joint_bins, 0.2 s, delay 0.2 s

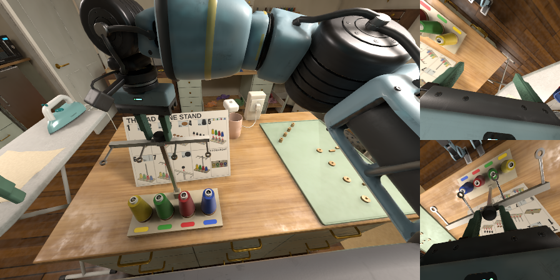R joints 131 -4 -90 73 -67 96 -89, 425 93 340, 0 -2 -100, 22 98 -2, 40. L joints 133 89 -86 132 -68 111 -107, 281 396 311, 0 0 -100, -43 90 0, 110. Torso joints 477. Base. Camera 148 -8 564, 74 -7 -67, -10 -100 0

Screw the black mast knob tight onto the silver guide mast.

128 128 128 128 128 128 128 0 128 128 128 128 128 128 128 255 128 128 128 128
